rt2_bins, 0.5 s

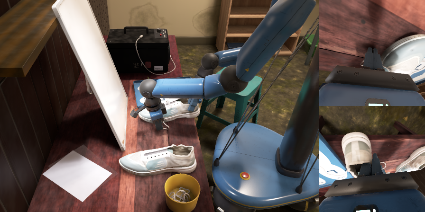R 383 72 58, 24 38 -89, -58 79 18, 9. L 496 191 16, -14 -18 -97, 50 -86 9, 4. Base. Camera 239 1090 825, 22 -77 -60, -96 -28 1

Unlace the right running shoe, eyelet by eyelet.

0 128 128 128 128 128 128 255 131 127 157 128 127 128 255 128 128 128
